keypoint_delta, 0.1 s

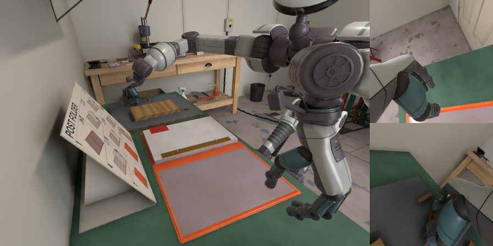R -339 422 1089, -1 100 -1, -78 0 63, 16, tips 24 33 133, 26 84 135, 9 55 92. L 191 325 285, -32 90 31, -55 -44 71, 41, tips 22 -28 153, 30 -88 154, 6 -89 154. Base. Camera 434, -2 46 89, 100 5 0

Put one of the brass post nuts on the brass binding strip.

R500501500497501503504501497t500503500i500497500m500500500 L500500500t500500500i500500500m500500500 B500500500
